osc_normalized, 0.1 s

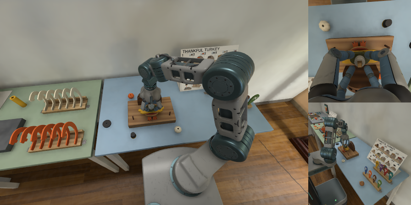R 421 117 147, 0 -1 -100, 74 68 0, 46, tips 0 -33 158, 32 0 157, 0 32 158, -33 0 158. Base. Head -7 54. Camera 13 154 742, 58 -8 -81, -13 -99 0

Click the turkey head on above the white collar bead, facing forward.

[-0.005, -0.033, 0.065, 0.000, 0.001, -0.014, 0.43, 0.000, 0.000, 0.000, 0.000, 0.000, 0.000, 0.000, 0.000, 0.000, 0.000, 0.000, 0.000, 0.000, 0.000, 0.000, 0.000, 0.000]
